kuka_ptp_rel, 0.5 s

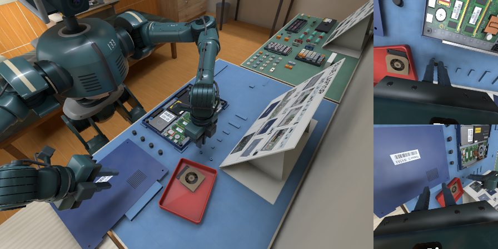R joints 74 67 -58 106 -65 85 -139, 427 -230 124, 1 57 -82, 0 82 58, 31. L joints 103 16 -104 78 105 -82 58, 517 53 51, 0 0 -100, 1 100 0, 10. Torso joints 256. Base. Camera 737 -261 594, -43 49 -76, 77 64 -3

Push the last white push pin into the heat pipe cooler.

R: PTP_REL {A1 -0.05, A2 0.01, A3 -0.02, A4 -0.04, A5 0.00, A6 -0.03, A7 -0.08}
L: PTP_REL {A1 5.95, A2 17.79, A3 -1.55, A4 27.19, A5 -0.54, A6 1.13, A7 8.71}
L: GRIP(0.0)
